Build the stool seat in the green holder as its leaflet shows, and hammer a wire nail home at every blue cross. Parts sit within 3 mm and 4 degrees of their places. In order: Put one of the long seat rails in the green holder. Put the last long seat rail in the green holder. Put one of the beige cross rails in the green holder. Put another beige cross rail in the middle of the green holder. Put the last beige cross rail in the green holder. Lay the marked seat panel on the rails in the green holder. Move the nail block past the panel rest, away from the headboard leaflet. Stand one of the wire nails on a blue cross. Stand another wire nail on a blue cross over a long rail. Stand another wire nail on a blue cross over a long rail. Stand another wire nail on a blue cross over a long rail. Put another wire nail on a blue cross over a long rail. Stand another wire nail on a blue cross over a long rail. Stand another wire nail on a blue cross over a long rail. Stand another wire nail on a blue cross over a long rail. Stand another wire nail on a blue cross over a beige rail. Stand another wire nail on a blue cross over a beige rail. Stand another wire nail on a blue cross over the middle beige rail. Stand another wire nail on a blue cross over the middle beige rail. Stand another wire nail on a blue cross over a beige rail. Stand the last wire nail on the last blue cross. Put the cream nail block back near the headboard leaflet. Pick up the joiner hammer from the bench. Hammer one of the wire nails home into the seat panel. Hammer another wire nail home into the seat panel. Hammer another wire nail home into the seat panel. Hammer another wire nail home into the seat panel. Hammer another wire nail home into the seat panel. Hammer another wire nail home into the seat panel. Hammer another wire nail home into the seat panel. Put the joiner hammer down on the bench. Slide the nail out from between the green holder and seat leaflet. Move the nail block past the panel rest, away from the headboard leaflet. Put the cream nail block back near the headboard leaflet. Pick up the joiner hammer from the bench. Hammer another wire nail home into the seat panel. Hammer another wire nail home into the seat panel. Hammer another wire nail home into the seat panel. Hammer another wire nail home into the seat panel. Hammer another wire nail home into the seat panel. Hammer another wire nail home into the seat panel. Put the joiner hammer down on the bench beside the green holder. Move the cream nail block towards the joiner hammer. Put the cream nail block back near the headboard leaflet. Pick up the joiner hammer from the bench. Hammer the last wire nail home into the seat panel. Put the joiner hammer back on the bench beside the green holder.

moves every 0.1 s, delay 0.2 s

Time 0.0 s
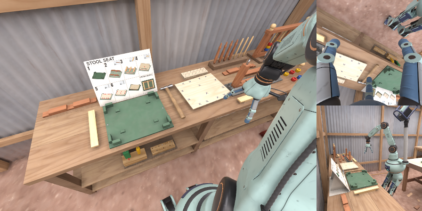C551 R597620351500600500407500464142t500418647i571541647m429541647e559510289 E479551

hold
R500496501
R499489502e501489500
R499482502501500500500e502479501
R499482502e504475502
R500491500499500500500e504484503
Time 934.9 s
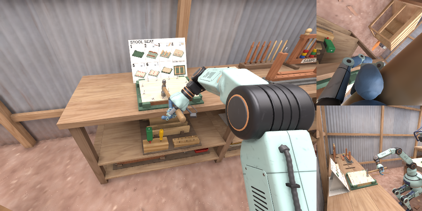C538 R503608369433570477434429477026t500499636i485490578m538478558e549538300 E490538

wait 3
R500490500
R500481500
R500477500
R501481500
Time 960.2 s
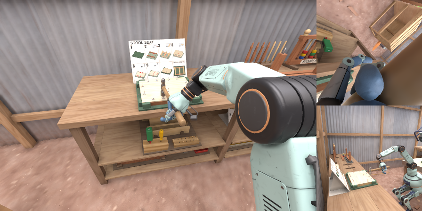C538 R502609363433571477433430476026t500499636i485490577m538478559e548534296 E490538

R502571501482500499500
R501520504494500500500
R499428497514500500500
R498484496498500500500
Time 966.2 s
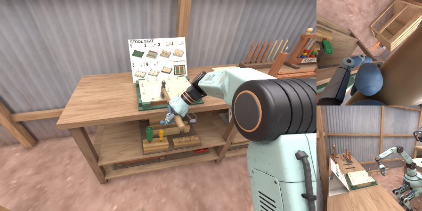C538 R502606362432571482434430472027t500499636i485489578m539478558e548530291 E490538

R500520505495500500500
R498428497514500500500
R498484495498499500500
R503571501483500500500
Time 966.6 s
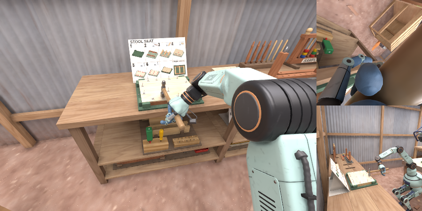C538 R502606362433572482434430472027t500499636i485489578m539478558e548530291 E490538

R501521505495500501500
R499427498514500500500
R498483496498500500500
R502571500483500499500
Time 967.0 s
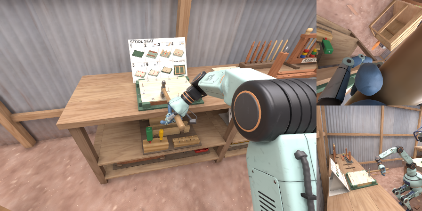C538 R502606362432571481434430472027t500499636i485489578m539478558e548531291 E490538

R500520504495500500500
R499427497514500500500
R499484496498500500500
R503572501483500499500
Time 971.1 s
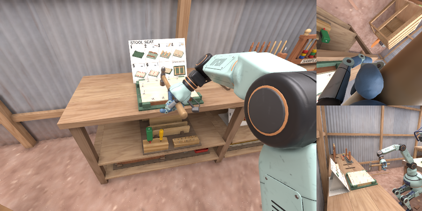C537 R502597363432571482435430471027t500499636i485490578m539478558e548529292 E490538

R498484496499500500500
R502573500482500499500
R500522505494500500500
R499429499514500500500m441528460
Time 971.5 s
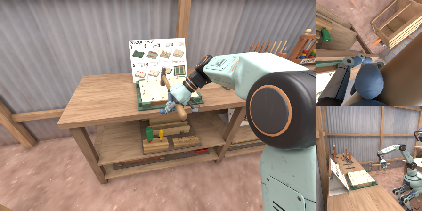C537 R502597363432572484434431469027t500499636i485490578m539478558e548528291 E490538

R499484496498499500500
R503572501482500500500
R500521504494500501500
R498428497514500500500
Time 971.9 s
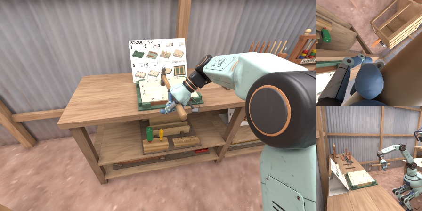C537 R502597363432572484434431469027t500499636i485490578m539478558e548528292 E490538

R498484496498500500500
R503572501482500499500
R501521505495500500500
R499429498514500500500i530524443
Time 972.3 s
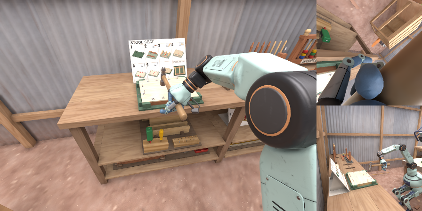C537 R502597363432571484435431470027t500499636i485490578m539478558e548528292 E490538

R498484496498499500500
R502571500483500499500
R500521504494500500500
R499428498514500500500
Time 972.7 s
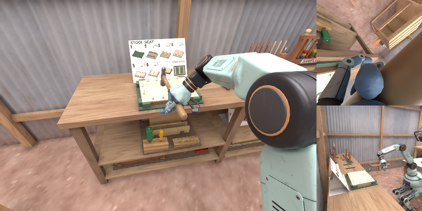C537 R502597363432572483434431469027t500499636i485490578m539478558e548528292 E490538

R499484496499500500500
R503572500483500500500
R500521504494500501500
R499428498514500500500
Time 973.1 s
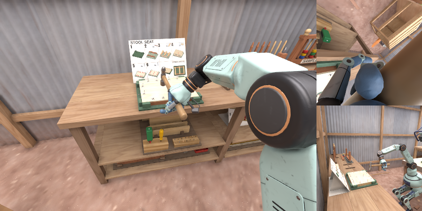C537 R502597363432572484434431469027t500499636i485489578m539478558e548528291 E490538

R498484497498499500500
R503573501482500499500
R500522504494500500500
R499428497514500500500
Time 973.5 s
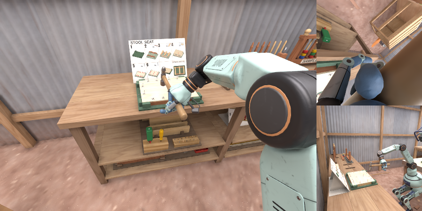C537 R502597363432572483435431469027t500499636i485489578m539478558e548528292 E490538

R498483497498500500500
R503571501483500500500
R501522504494500501500
R499428497514500500500
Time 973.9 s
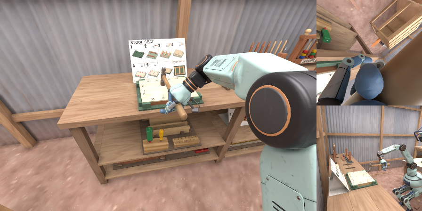C537 R502597363432572484434431470027t500499636i485489578m539478558e548528292 E490538

R498485496499499500500
R502572501483500499500
R500520505494500500500
R499428497514500500500
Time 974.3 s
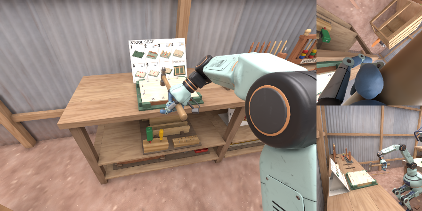C538 R501592363432572486435431467027t500499636i485490578m539478559e548528291 E490538

R499484496499500500500
R503573501482500499500
R500521505494500500500
R498428497514500500500
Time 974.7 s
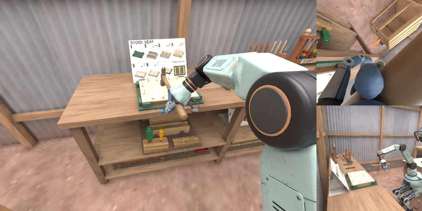C538 R501592363432572486435432467027t500499636i484489578m539478559e548528291 E490538

R498484495498500500500
R503571501483500500500
R501521505495500501500
R499429497514500500500
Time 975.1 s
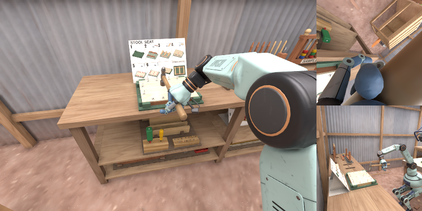C537 R502597363432572483434431470027t500499636i485489578m539478558e548528292 E490538

R498484496498499500500
R503572501482500499500
R501522505494500500500
R499427497514500500500
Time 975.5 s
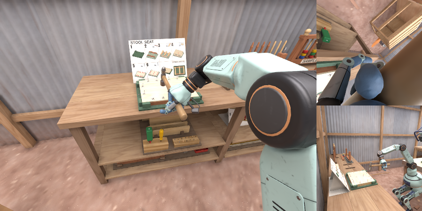C537 R502597363432572483435431469027t500499636i485489578m539478558e548528292 E490538

R498483496498500500500
R502573501482500499500
R501536506491500500500
R499445500510500500500
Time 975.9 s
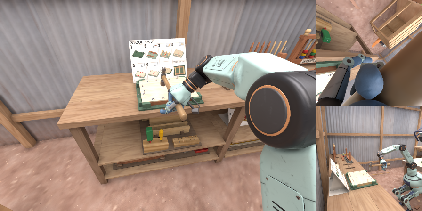C537 R502597363432572484434431470027t500499636i485489578m539478558e548528292 E490538

hold
R500496501498499500500
R501522503494500500500
R501520501496500500500
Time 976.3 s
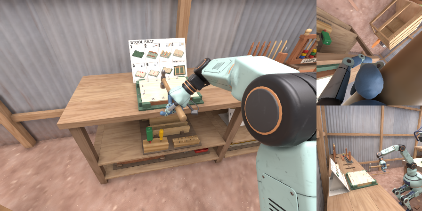C538 R501596363432572484435431469027t500499636i485489578m539478559e548528290 E490538

R501513499498500500500
R501508500
R501506500501500500500
R501504500
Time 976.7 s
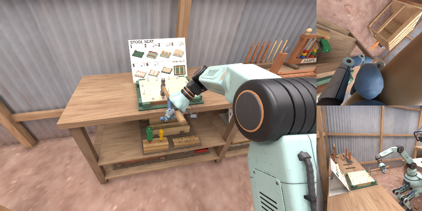C538 R502604363432570477435428475027t500499636i485489578m539478559e548533295 E490538

hold
hold
R500500500
hold
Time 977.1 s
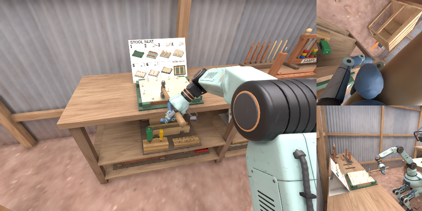C538 R502606363432569477435428476027t500499636i485489578m539478559e548534296 E490538

hold
R501491502
R501485505
R503488512
R504496517
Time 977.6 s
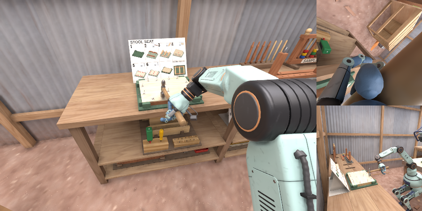C538 R502604364432570477435428476027t500499636i485489578m539478559e548533296 E490538

R503504514
R501508507502500500500
R500510502
R500509501
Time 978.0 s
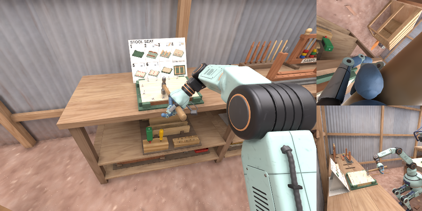C538 R503604369432569476435428476027t500499636i485489578m539478559e549538300 E490538

R500505500
hold
R501499500
hold
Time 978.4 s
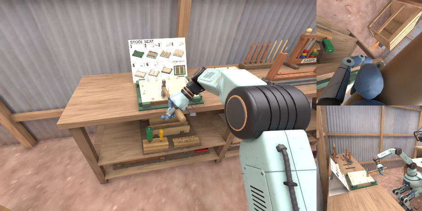C538 R503608369432569476435428477027t500499636i485489578m539478559e549539301 E490538

hold
R500499500
Rm440527461
hold
hold
R500501500
R500503500
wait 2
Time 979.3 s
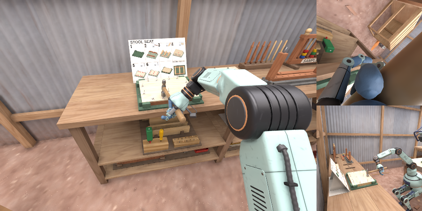C538 R503608369432569476435428476027t500499636i485489578m539478559e549539301 E490538

hold
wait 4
R501491500
R501482500
R500478500
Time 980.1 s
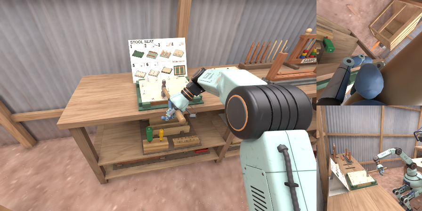C538 R503609370432570477435428476027t500499636i485489578m539478559e549539301 E490538

R500480500
R500488500
R500495501m441528461
hold
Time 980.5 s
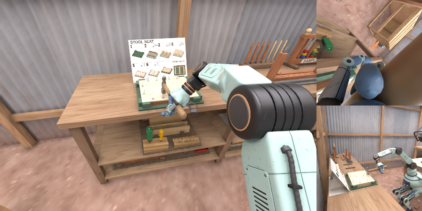C538 R503602369432569476435428477027t500499636i485489578m539478559e549538300 E490538

Ri530524442
R500498499
R499498494
R497498488
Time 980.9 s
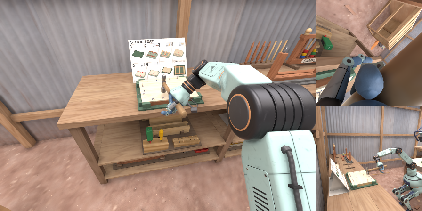C538 R503600369432569476435428477027t500499636i485489578m539478559e549538300 E490538

R497498487
R498498488502500499500
R499498493
hold
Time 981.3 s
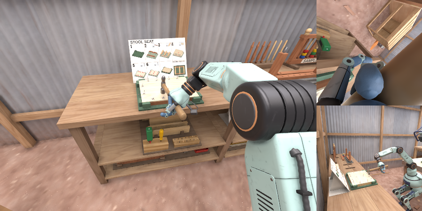C538 R502600365432569476435428477027t500499636i485489578m539478559e548534296 E490538

hold
hold
R499469498511500500500
R498455496516500500500
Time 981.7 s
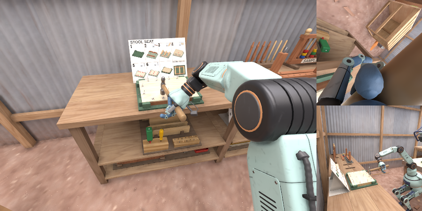C538 R501600363432569476434428477027t500499636i485489578m539478559e548533295 E490538

R501523496500500499500
R503592501484501499500
R500524504497500500500
R499429497515500500500
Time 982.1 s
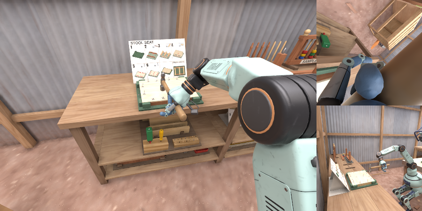C538 R501603363433570477434429476027t500499636i485489578m539478558e548529292 E490538

R498485497498500500500
R503573501482500499500
R500522504494500500500
R499428497514500500500
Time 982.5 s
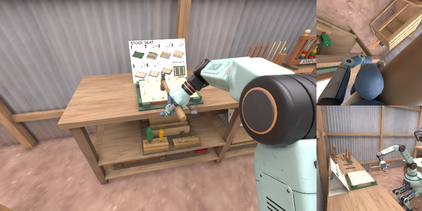C537 R501603363433571479434429475027t500499636i484489578m539478558e548529292 E490538

R499485496498499500500
R503574502482500499500
R500522505494500501500
R498428497514500500500
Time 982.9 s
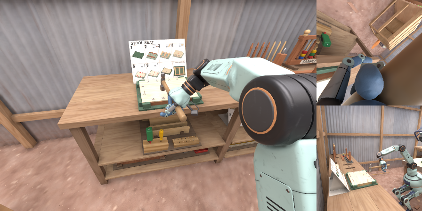C537 R502603363433571479434430474027t500499636i484489578m539478558e548529292 E490538

R498484495498500500500
R503573501482500499500
R501521505494500500500
R499428497514500500500
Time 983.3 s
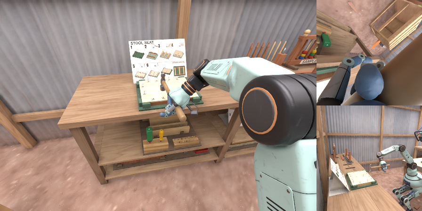C537 R501603363433571479434430474027t500499636i484489578m539478558e548529292 E490538

R498484495498500500500
R502573501482500500500
R500521505494500501500
R499428497514500500500
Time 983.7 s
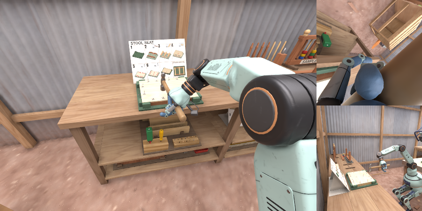C537 R501603363433571479434430475027t500499636i484489578m539478558e548529292 E490538

R499483495498499500500
R503572501482500499500
R500522505494500500500
R498428498514500500500
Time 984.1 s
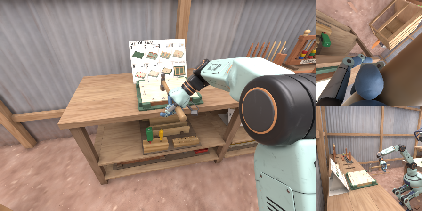C537 R502603363433571479434430474027t500499636i484489578m539478558e548529292 E490538

R498483496498500500500
R503572501482500500500
R501522504494500501500
R499428497514500500500i530524443
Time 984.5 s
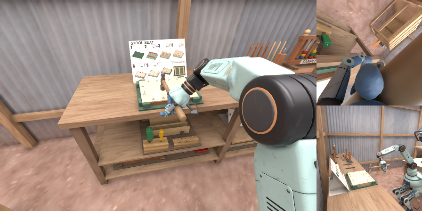C537 R501603363433571479434430475027t500499636i484490578m539478558e548529292 E490538

R498484496498499500500
R503572501482500499500
R501521504494500500500
R499428497514500500500
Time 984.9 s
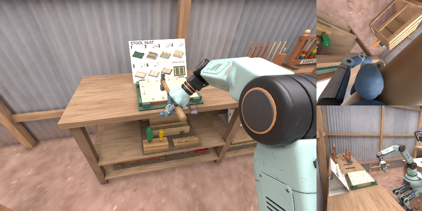C537 R501603363433571479434430474027t500499636i484489578m539478558e548529292 E490538

R498484496498500500500
R502572501482500499500
R500520504494500501500
R499427497514500501500
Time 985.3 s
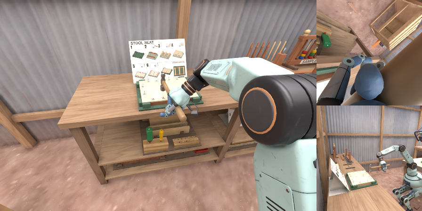C537 R502603363433571479434430475027t500499636i484489578m539478558e548529292 E490538

R499484496498500500500
R503573501482500499500
R500521504494500500500
R499428497514500500500
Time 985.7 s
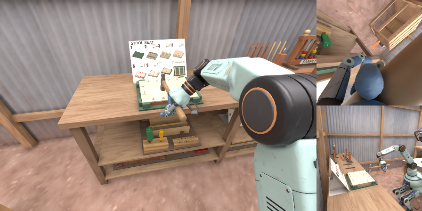C537 R502603363433571479434430475027t500499636i485489578m539478558e548529292 E490538

R498484496499500500500
R502573501483500499500
R500522504494500501500
R499427497514500501500m440527460
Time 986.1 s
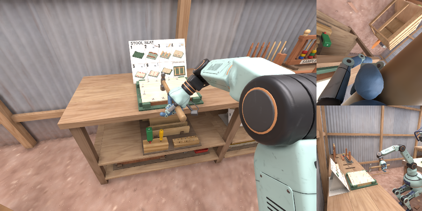C537 R501596364433572483434431471027t500499636i485489578m539478558e548529292 E490538

R499484496498499500500
R503571502483500499500
R500521505494500500500
R499428497514500500500
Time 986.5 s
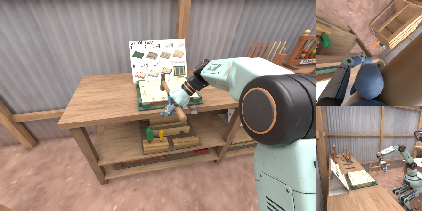C537 R501603363433571479434430474027t500499636i485489578m539478558e548529292 E490538

R498484495498500500500
R503574501482500499500
R501536506491500500500m440527461
R499444500510500500500
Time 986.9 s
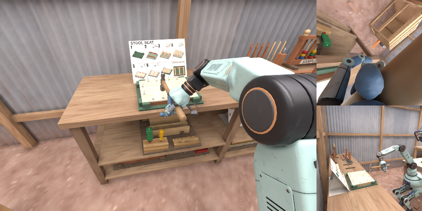C537 R501604363433571479434430475027t500499636i485490578m539478558e548529292 E490538

hold
R500497501497500500500
R501522504494500500500m441528461
R501521502496500500500
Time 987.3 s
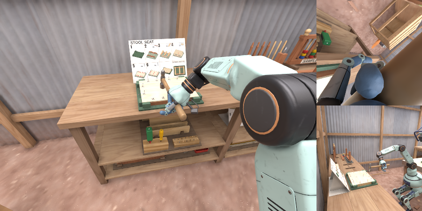C538 R501595364433572483434431470027t500499636i485490578m539478559e548528291 E490538

R501513499498500500500
R501508499499500500500
R501505500
R501504500
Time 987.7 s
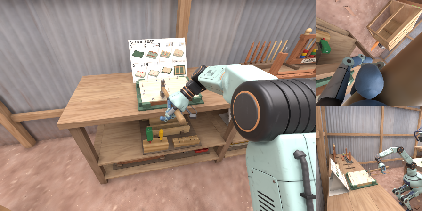C538 R501604364432570476434428477027t500499636i485490578m539478559e548533296 E490538

hold
R500501500
hold
hold
